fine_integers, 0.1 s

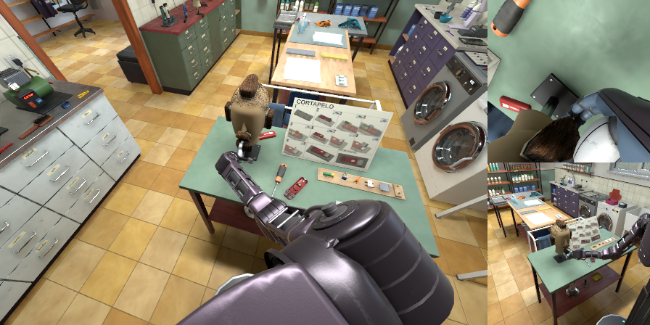R 570 -351 1033, 65 -76 0, 3 3 -100, 46, tips 12 10 104, 21 71 105, 5 67 105, -9 36 47, -18 35 43. Base. Head -35 53. Camera 112 -45 1650, 50 -34 -80, -57 -82 0
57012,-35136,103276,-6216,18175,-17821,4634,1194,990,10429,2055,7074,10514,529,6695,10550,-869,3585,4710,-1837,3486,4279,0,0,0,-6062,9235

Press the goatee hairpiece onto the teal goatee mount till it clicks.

57190,-35439,103302,-6225,18167,-17812,3140,1423,3781,9832,1813,5217,10245,579,5621,10307,-898,3525,4686,-1803,3486,4270,-1,-5,-2,-6057,9232
